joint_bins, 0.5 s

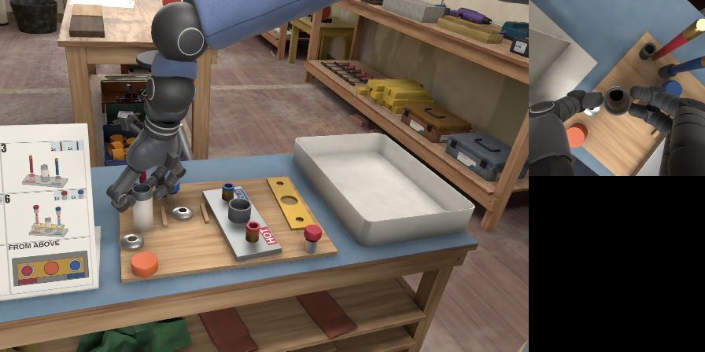R joints 94 6 -112 88 -60 -12 -116, 839 156 81, 31 10 -95, 30 -96 0, 38, tips 0 -32 159, 15 29 160, -15 29 160. Torso joints 648. Camera 131 467 582, 65 -58 -50, -62 -78 9

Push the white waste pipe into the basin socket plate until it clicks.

128 128 128 128 128 128 128 29 128 133 127 128 123 127 128 123 127 128
